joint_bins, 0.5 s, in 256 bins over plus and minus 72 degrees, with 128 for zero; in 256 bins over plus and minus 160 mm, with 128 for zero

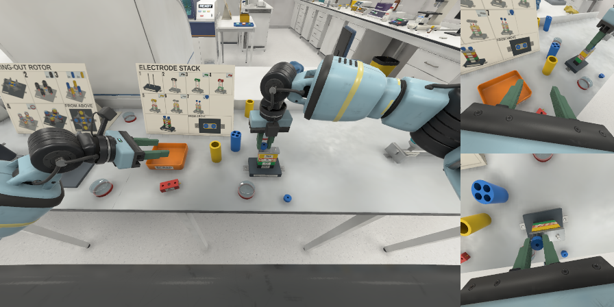R joints 118 26 -95 89 -85 87 60, 534 -112 133, 0 0 -100, 4 -100 0, 22. L joints 47 56 -19 127 -111 60 0, 497 218 158, 57 -58 -57, -71 -70 0, 56. Torso joints 440. Base. Head 0 49. Camera 173 0 500, 66 0 -75, 0 -100 0

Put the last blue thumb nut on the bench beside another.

126 128 132 128 125 131 30 0 128 128 128 128 128 128 128 129 128 128 128 128 128 128
